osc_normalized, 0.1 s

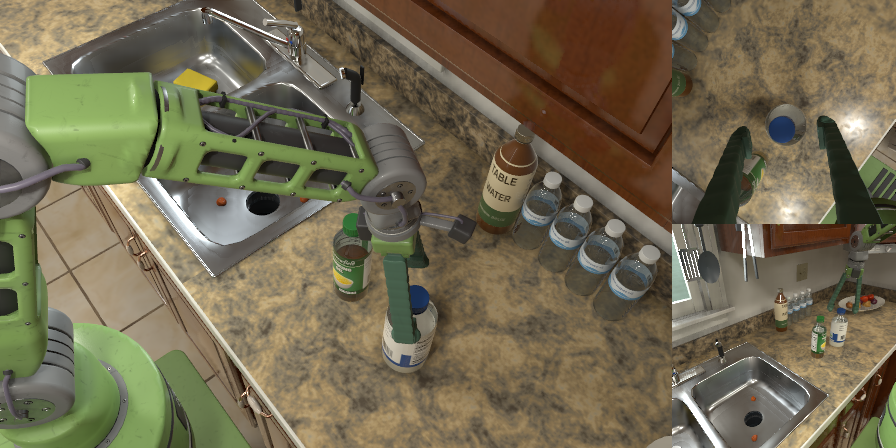R 567 -216 220, 18 -8 -98, -75 -65 -8, 103. Camera 196 -503 1050, 36 45 -82, 78 -63 0

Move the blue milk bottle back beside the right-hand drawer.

[0.005, -0.006, -0.077, -0.058, -0.036, 0.167, -0.64]
